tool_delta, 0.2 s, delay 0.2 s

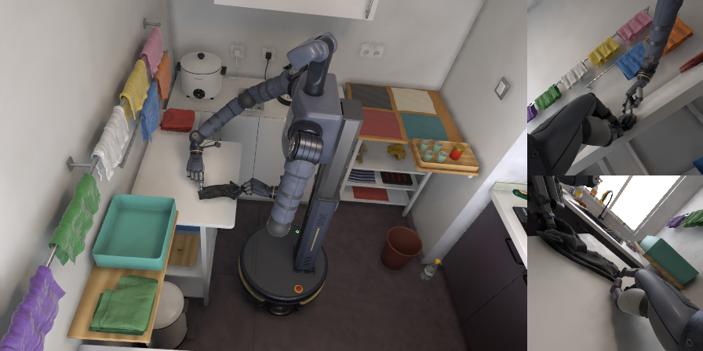R -182 1381 1218, 3 93 -37, 5 -38 -93, 0, tips 32 78 94, 29 110 121, 5 40 64, -10 38 59, -22 37 55. L 23 1352 1170, -82 57 8, 57 82 -6, 0, tips 15 -38 125, 16 -53 126, 7 -45 63, -10 -43 56, -22 -42 51. Base. Camera 1370, 7 73 68, 100 -9 0

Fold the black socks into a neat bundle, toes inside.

R500500500t500500500i500500500m500500500r500500500l500500500 L498499500496483489501t504468485i506532483m500501500r500500500l501501501 B500500500
